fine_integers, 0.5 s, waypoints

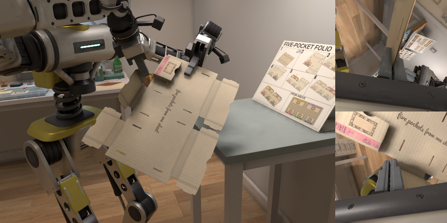R 315 12 1055, -10 53 -84, 68 -58 -44, 1. L 375 146 1027, 5 -85 -53, 48 -44 76, 1. Camera 817 -555 1191, -57 75 -33, 81 59 -6
31539,1229,105511,-23870,-9898,-1518,121,37526,14606,102690,20594,5592,-2375,144

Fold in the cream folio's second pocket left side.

31935,-216,104586,-25805,2538,2170,0,37551,14656,102711,20547,5564,-2381,12
